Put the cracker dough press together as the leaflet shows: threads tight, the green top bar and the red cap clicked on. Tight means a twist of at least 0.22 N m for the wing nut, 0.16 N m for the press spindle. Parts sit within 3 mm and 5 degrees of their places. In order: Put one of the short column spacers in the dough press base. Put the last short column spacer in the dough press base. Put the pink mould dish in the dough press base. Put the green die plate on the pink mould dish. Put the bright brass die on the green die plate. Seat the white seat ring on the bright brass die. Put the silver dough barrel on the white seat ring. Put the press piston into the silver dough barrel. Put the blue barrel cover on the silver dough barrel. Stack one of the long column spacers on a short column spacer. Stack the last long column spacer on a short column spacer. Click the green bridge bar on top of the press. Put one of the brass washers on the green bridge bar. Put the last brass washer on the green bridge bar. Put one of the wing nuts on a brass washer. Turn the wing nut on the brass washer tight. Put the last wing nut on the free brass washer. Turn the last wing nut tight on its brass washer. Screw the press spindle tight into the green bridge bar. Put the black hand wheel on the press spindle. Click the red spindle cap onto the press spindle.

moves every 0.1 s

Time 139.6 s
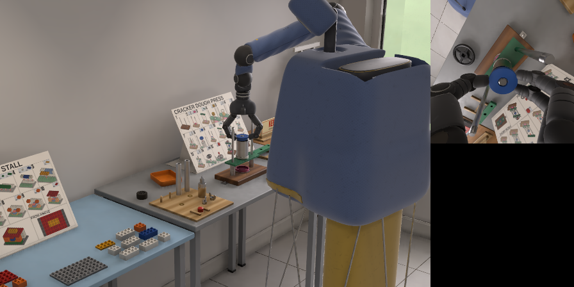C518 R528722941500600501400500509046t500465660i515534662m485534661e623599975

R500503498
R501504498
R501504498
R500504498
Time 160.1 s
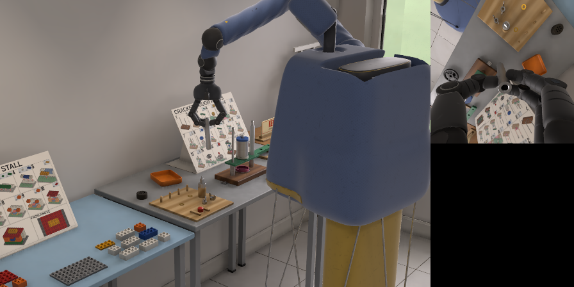C518 R492696911499600501400499508010t500483658i515515660m485514660e583573955

R531460528e548480507
R531461529e548482505
R532462529500501499500e547484504
R533469526e546489504
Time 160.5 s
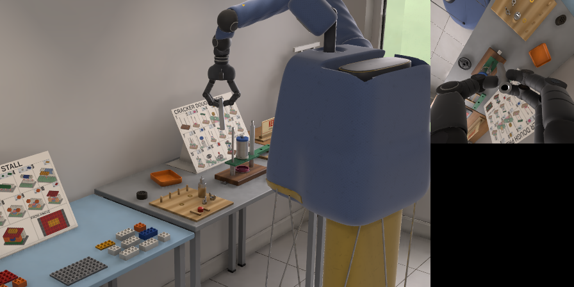C518 R507679924499600501400499509010t500483658i515515660m485514660e605565957

R533478523500500499500e542494504
R528489517e532499504
R520495511e521501504
R510499505
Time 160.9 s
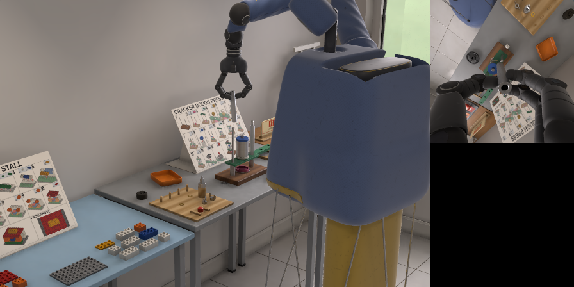C518 R518675931499600500400499509010t500483658i515515660m485514660e620563959

hold
hold
hold
hold
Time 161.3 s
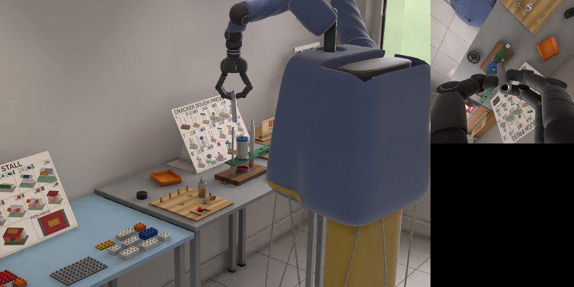C518 R518676931500600500400500509010t500483658i515515660m485514660e620563959

R500500496500500501500
R500501494500500503500
R500501494500500504500
R500502494500500503500
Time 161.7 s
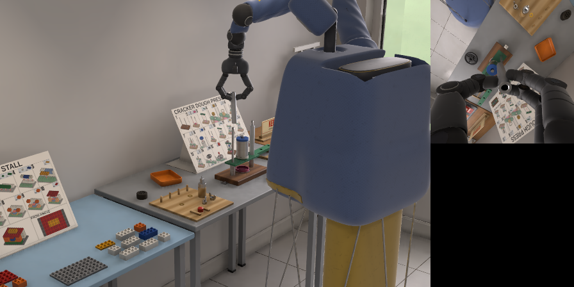C518 R518676930496600500400496509010t500483658i515515660m485514660e623565960

R500503494499500503500
R499502495500500503500
R500502496500500502500
R500502496500500502500
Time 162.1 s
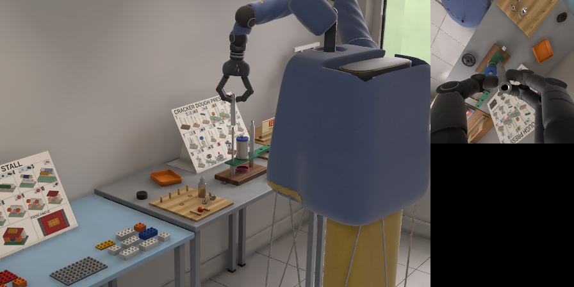C518 R518678928492600500401492509010t500483658i515515660m485514660e625567961

R500503497
R500503498
R500503498
R500503498
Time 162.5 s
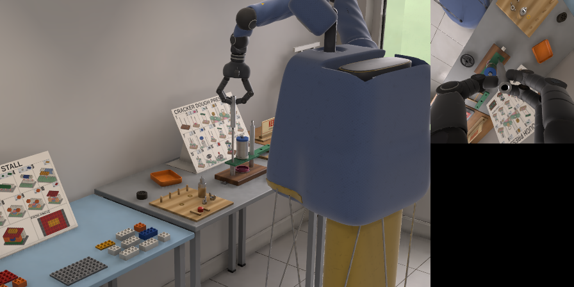C518 R518680928491600500401491509010t500483658i515515660m485514660e625568962

R500502498
R500502499
R500501499
hold
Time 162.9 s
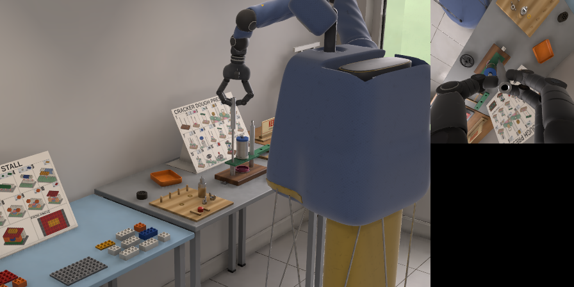C518 R518682928491600500401491509010t500483658i515515660m485514660e625569963

hold
R500510498e498506503
R500522498e495512506
R500534499e492520509
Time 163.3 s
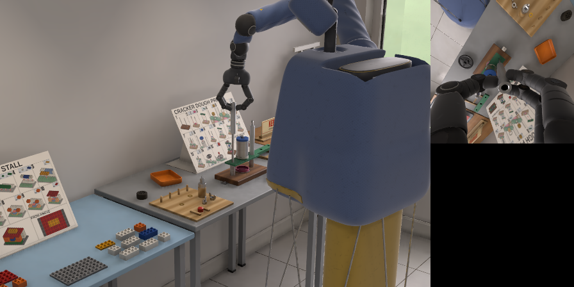C518 R518689928491600500401491509010t500483658i515515661m485514660e623571964

R500543499e489525511
R500547498e488528512
R501546498e489529512
R501541498t500506498i500491495m500493496e490527510
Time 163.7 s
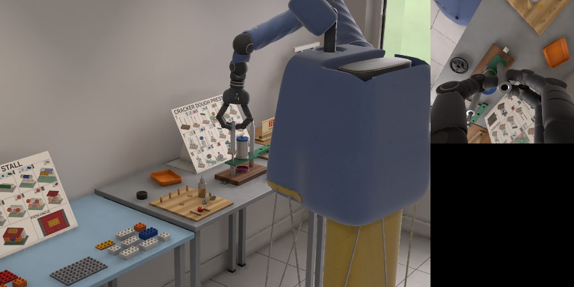C518 R517707928492600500401492509010t500482658i515515660m485514660e617582968

R500534498e492523508
R500523498
R501512498
R501504498
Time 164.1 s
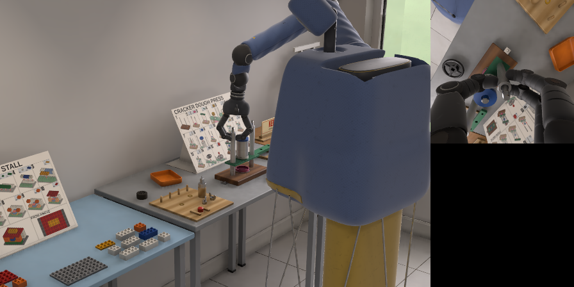C518 R517719928491600500401491509010t500482658i515515660m485514660e614589971

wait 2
Rt500503499i500496498m500496498
Rt500500501i500499500m500499500
Rt500498500i500502500m500502500
Rt500497500i500503500m500503500
Rt500496500i500504500m500504500
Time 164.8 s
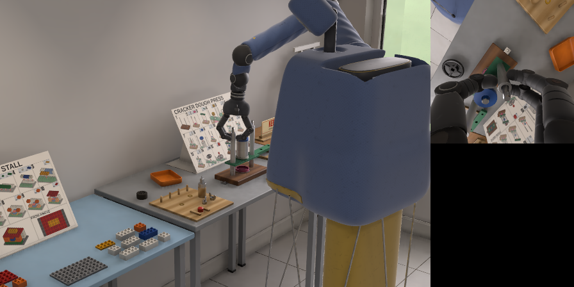C518 R518719928491600500401491509013t500480658i515517661m485516660e614589971

R499496499t500496500i500506500m500506500
R499488499t500498500i500504500
R500479499
R500470499m500501500e509484495
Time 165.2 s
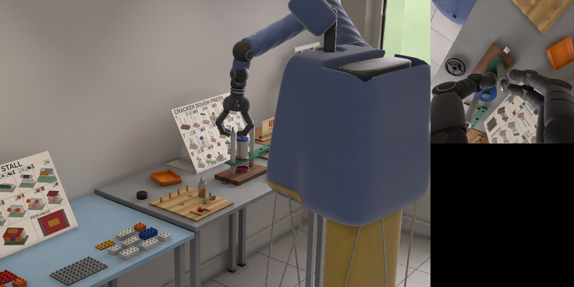C518 R518713928491600500401491509022t500477658i515522661m485522660e616587970

R500466500t500497500i500503499m500503500e510480493
R502470505500501499500t500490501i500510499m500510500
R505476513500502498500
R510482529500504498500t500493500
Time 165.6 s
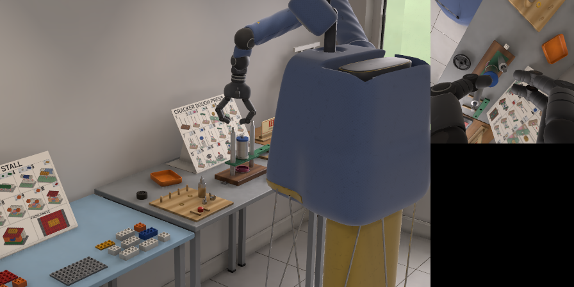C518 R519701933492600500401492511039t500468659i515530660m485530660e621579968

R515488542500505498500
R520492549500506498500e531504503
R521496551500507498500e529504502
R521505549500507498500e523510504
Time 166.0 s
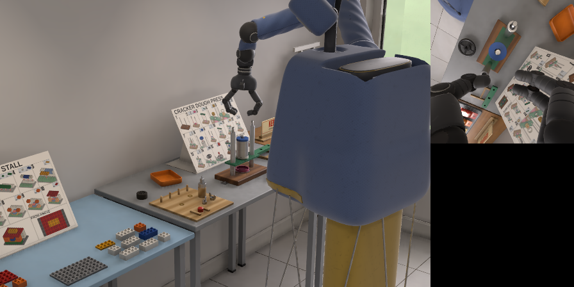C518 R527699953494600499402495520042t500467659i515532660m485531660e634581969

R519515545501507498500e518515506
R519526542501508498500e513519507
R519533540501509498500e511523508
R519537538501509499500e509524508
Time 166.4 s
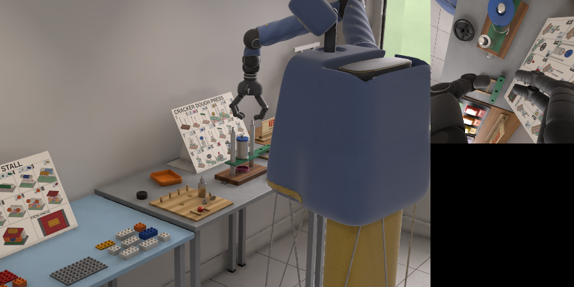C518 R535709973497600499405497531042t500467659i515532660m485532660e641588971

R518539537501509499500
R518538537502510499500
R518539537501510499500
R518538536501509499500e502525507
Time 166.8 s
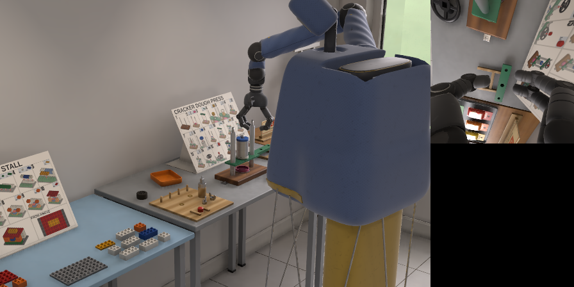C518 R543727990499600499411499545042t500467659i515532660m485532660e644599975

R518538536501509499500
R516536535501508499500e506537508
R515533531501507500500e510547508
R512525523501506500500e508535505
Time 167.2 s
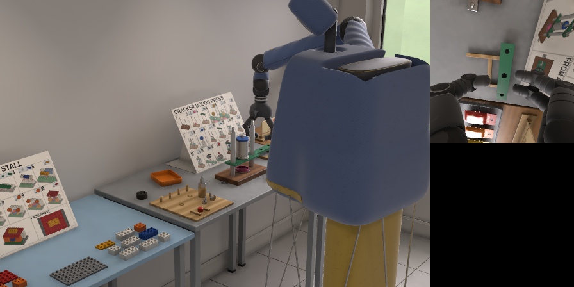C518 R552745999500600498418501557042t500467659i515532660m485532660e646614978

R508515515502504500500e502521503
R502505506e497510502
R500500500e497504501
hold
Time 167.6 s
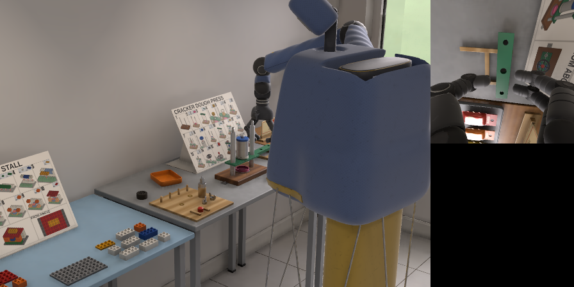C518 R553748999500600500419500559042t500467659i515532660m485532660e647618979

R500499499
R500501499
R498508499
R497516498500501500500
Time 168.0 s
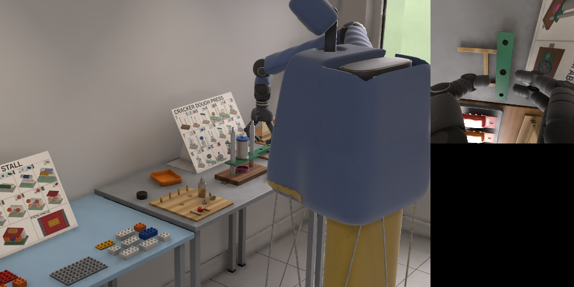C518 R552751999500600500419500559042t500467659i515532660m485532660e647619979

R497520498
R499521498
R500518499e494509501
R500514499
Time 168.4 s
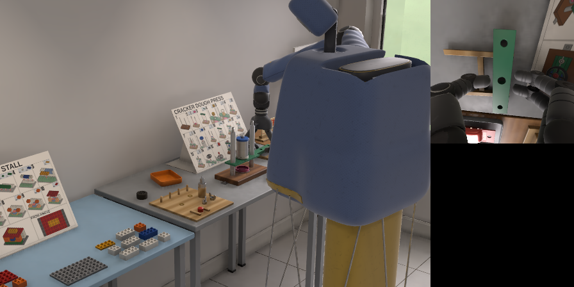C518 R552760999500600500419501559042t500467659i515532660m485532660e644624979

R500506499
hold
R500499498
Rt500506500i500496500m500496500
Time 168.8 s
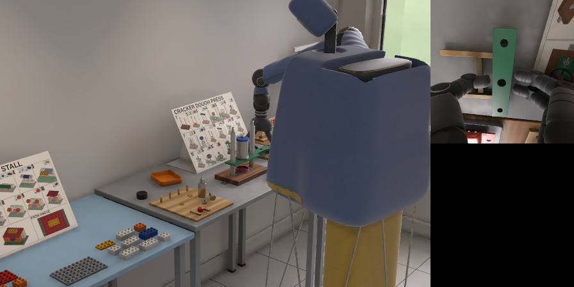C518 R552762999500600500419500559042t500467659i515532660m485531660e643625979

Rt500507500i500495500m500495500
Rm500495500
Rt500500501i500495500m500495500
Rt500497500i500495500m500495500
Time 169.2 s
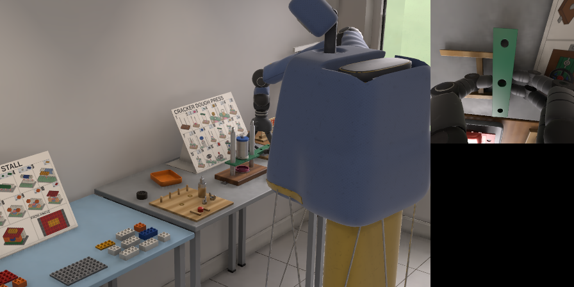C518 R552762999500600500419500559032t500472659i515527660m485527660e643625979

Ri500495500m500500499
Rt500502498i500499499m500499499
Rt500508496i500496497m500495497
Rt500513495i500492496m500490496
Rt500512495i500491496m500490496
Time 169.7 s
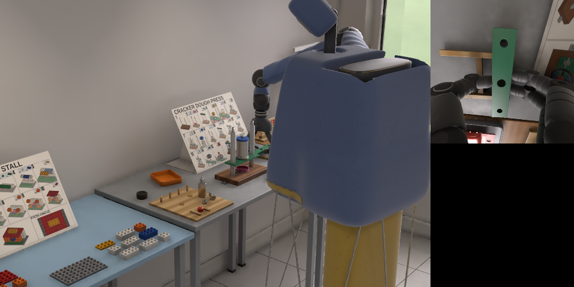C518 R552762999500600500419500559029t500473657i515524659m485524659e643625979

Rt500512495i500489496m500489496
Rt500512495
Rm500489496
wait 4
R500497499
hold
hold
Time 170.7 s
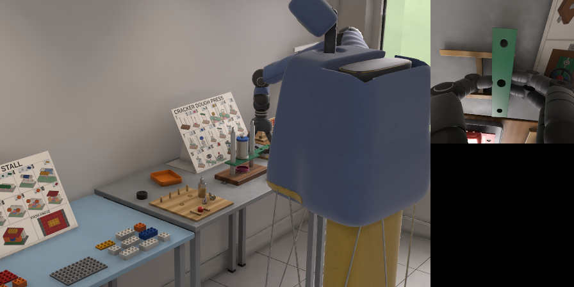C518 R552762999500600500419500559028t500473658i515524659m485524659e643625979

hold
R500486498500499500500
R499475496500497500500
R498467490500489500500
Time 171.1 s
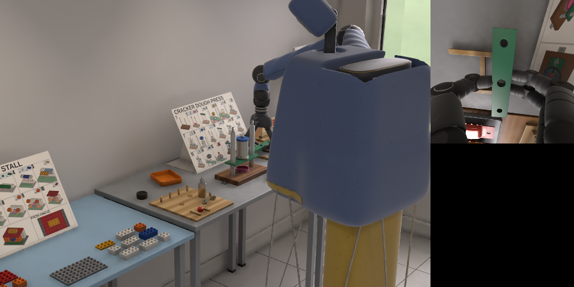C518 R551755999500600500417500556028t500473658i515524659m485524659e645622979

R498463483500480500500e503481498
R496464478500474500500e502477497
R494466476500470500500e498479497
R494467476499468499500e499479496
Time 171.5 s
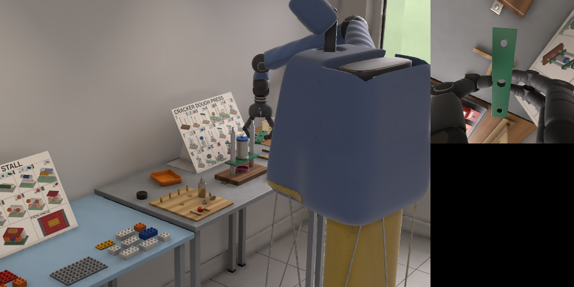C518 R550742999500600501403500523028t500473658i515523659m485524659e647613978

R493465477499468500500e498479496
R494465476499468500500e499478495
R494464476499468500500
R494466476500468499500
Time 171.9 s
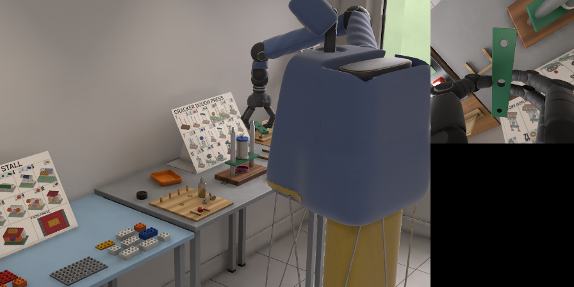C518 R547726990500600501405500468028t500473658i515523659m485524659e648602975

R494466476500468499500
R495466476499467500500e498479494
R494466476499467500500e498479494
R494468475499467500500e497480494
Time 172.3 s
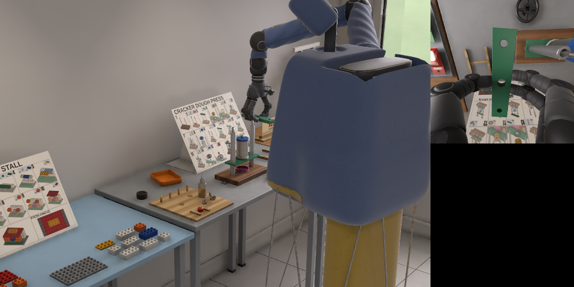C518 R545712980500600501433500426028t500473658i515523659m485524659e648592972

R493470475499467500500e496480493
R492472473499468500500
R492475470500467500500
R491479468500466500500
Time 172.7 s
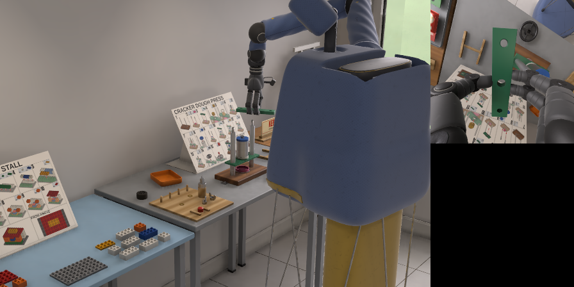C518 R542702969499600501472501404028t500473658i515523659m485523659e647584969

R491484467499467499500e488485495
R491490466499467499500e486486495
R490494464499466500500e486490497
R490498463499466500500e486493498
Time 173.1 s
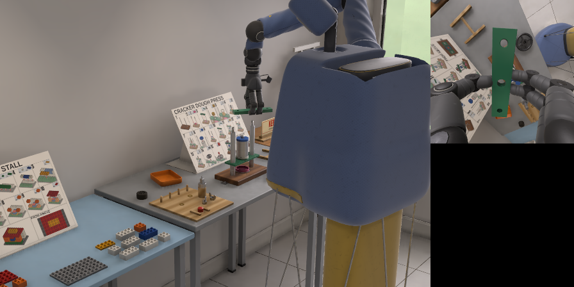C518 R538698952500600500530500405028t500473658i515523659m485523659e640577967

R491500464499467500500e484494498
R492503466499469501500e486498499
R492505469499471501500e485498499
R494505476500478500500
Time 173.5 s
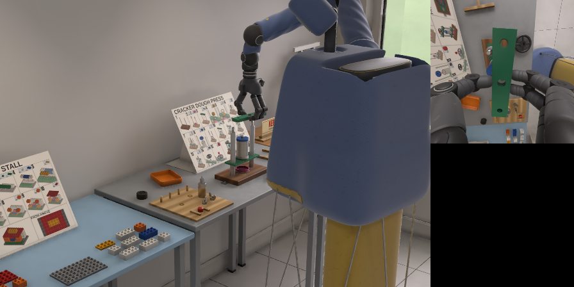C518 R534700939500600500570500429028t500473658i515523659m485524659e632574966

R495504484500485500500
R497501492
hold
R501498499499500501500
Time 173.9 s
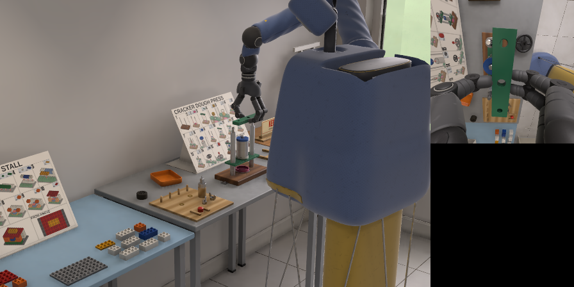C518 R533701936500600500576500435028t500473658i515523659m485523659e629574965

hold
R500498498500500500500
R499498498
R498499500
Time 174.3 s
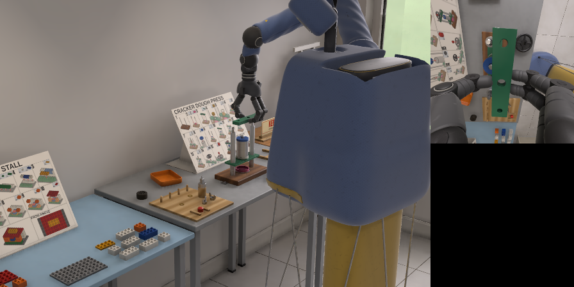C518 R533701936500600500576500436028t500473658i515523659m485523659e630574966

R497500502i500490496m500488495
R496500503
R496500502
R496499502
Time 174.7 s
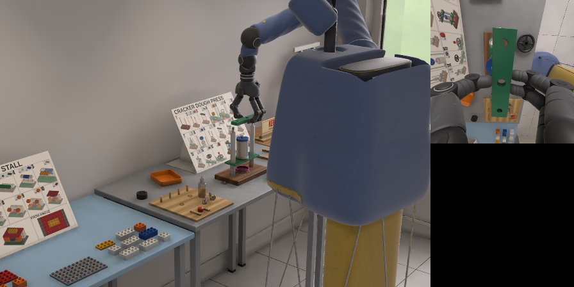C518 R532702938500600500576500436028t500473658i515523659m485523659e628575966

R496499502501500500500
R495500501
R495500501
R496500502
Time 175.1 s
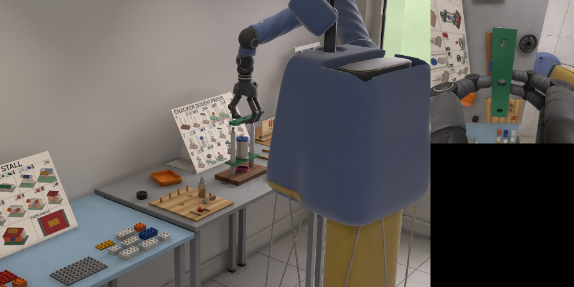C518 R530703939500600500576500436028t500473658i515523659m485523659e626575966

R497501502
R497501501
R497500500501500500500
R498500500
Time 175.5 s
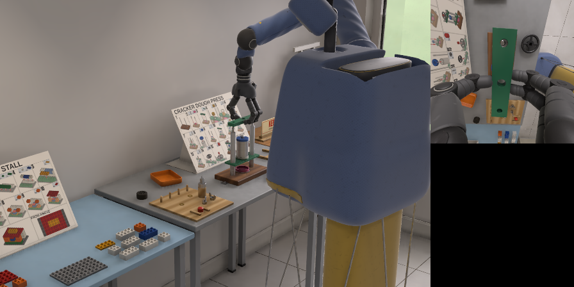C518 R528704940500600501576501435028t500473658i515523659m485523659e625576966

R498500500
R499500500
R499501499
R500503499
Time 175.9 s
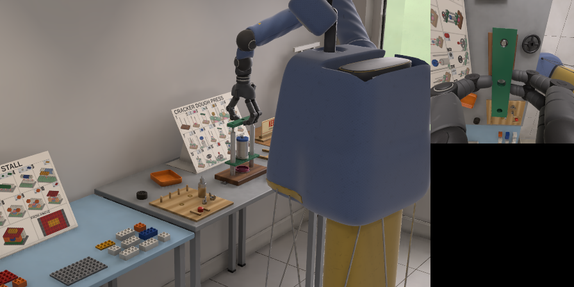C518 R528705941500600501576501435028t500473658i515523659m485523659e624576967

R500503499e499502501
R500503499e499502501
R499503498e499504502
R500504498e500505502
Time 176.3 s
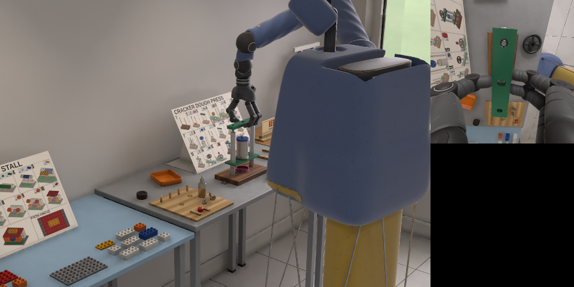C518 R528708941500600501576501435028t500473658i515523659m485523659e623577967

R500504499
R500503499
R500503498
R500504498
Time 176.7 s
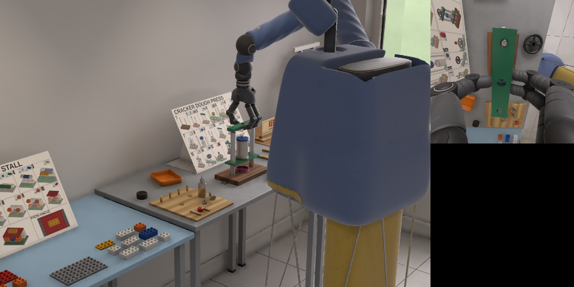C518 R528710941500600501576501436028t500473658i515523659m485523659e623578967

R500504498
R500503499
R500502499
hold
hold
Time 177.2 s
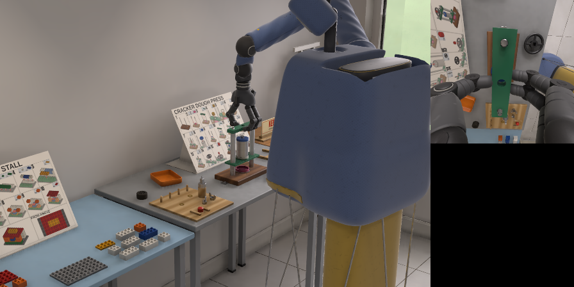C518 R528712941500600501576501435028t500473658i515524660m485523659e622580968

R500498499
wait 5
R501502498t500515494i500487495m500485493
R501506499500499500500t500516493m500484492
R501508499t500517493i500486494m500484492
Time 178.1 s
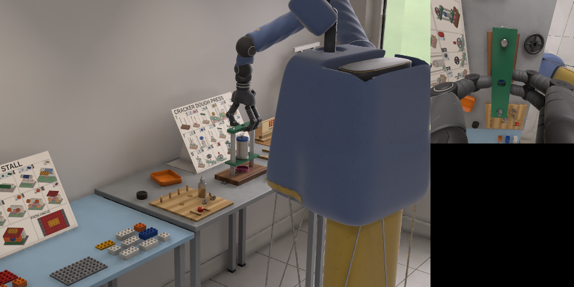C518 R528712941500600501577501436027t500473657i515523659m485523659e622580968

R501509499i500486495
R501510499t500518493i500486495m500486495
hold
R501505499
